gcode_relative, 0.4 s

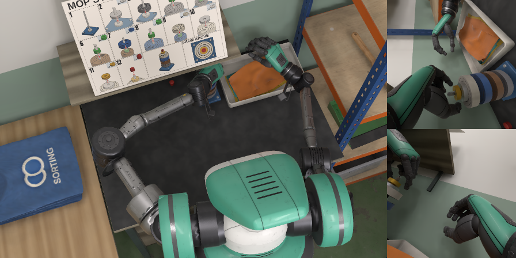R 710 -119 134, 62 71 -34, 27 21 94, 20, tips 15 29 124, 21 64 125, 4 65 125, -12 64 122, -28 67 109. L 636 55 170, 69 28 -67, -40 92 -2, 28, tips 15 -17 124, 15 -76 125, 6 -44 74, -10 -40 66, -21 -39 60. Base. Camera -278 143 1709, 41 -1 -91, -12 -99 -4

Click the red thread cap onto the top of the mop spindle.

T2 G91 G1 X-28.0 Y-5.1 Z-0.3 A0.9 B0.7 C0.5 S23.3
T2 M100 (thumb) 0.1 -1.9 0.0
T2 M100 (index) -0.5 2.1 -0.6
